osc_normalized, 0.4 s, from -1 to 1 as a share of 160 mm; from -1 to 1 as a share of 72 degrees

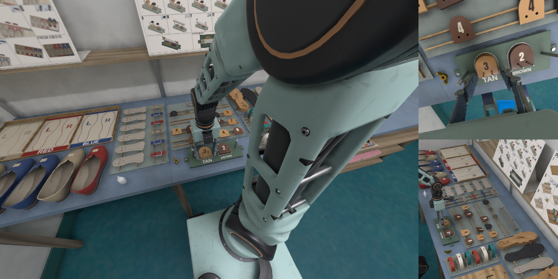R 339 44 40, 0 0 -100, 1 -100 0, 64. Base. Camera -5 116 553, 62 -16 -77, -25 -97 0

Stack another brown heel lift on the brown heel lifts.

[0.000, -0.002, 0.150, 0.000, 0.000, 0.000, 0.12, 0.000, 0.000, 0.000]
